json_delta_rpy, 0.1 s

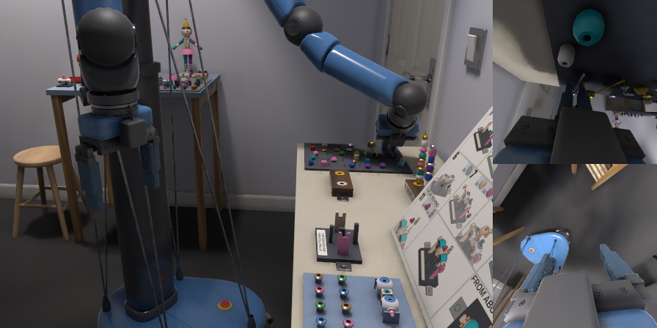R 372 -410 132, 0 0 -100, 0 -100 0, 94. L 509 351 27, -36 61 -71, -86 -51 0, 12. Base. Camera 887 -777 403, -57 74 -36, 80 61 -1

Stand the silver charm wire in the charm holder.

{"left": {"grip": 0.00}}
